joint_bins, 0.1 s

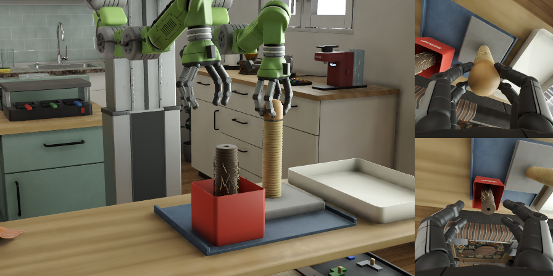R joints -4 22 58 40 123 144 32, 637 -155 336, 15 2 -99, -8 100 0, 69, tips 19 -43 147, 18 43 146, -18 42 146, -18 -43 147. L joints -12 17 65 28 125 141 67, 591 85 284, 0 0 -100, -33 94 0, 32, tips 19 24 145, 18 -25 145, -18 -25 145, -18 25 145. Torso joints 831. Base. Camera 1865 -860 556, -85 49 -22, 50 87 -1

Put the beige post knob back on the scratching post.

128 128 128 128 128 128 128 141 128 128 128 128 128 128 128 128 128 128 128 128 128 127 133 122 133 122 89 36 128 128 128 128 127 128 128 128 128 128 128 128 128 128 128 128
